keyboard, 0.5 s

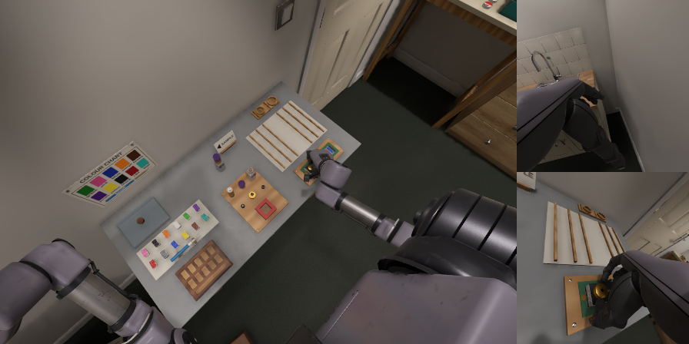R 215 854 352, 1 100 0, -8 0 100, 18, tips 15 23 108, 23 69 110, 5 43 74, -11 40 66, -27 38 59. L -526 552 -87, -38 91 18, 61 10 79, 96, tips 15 12 123, 26 -105 124, 5 -106 125, -16 -106 122, -40 -102 103. Base. Camera 887, 0 93 36, 100 0 0

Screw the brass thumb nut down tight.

R> a3 w1 q50
